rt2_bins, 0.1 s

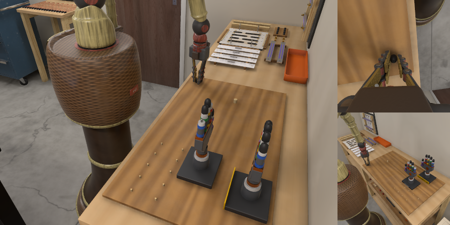R 359 358 34, 0 -1 -100, -100 9 0, 18. Base. Camera 783 -794 693, -37 72 -58, 89 46 0

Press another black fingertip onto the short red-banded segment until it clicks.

0 128 128 128 128 128 128 227 128 128 128
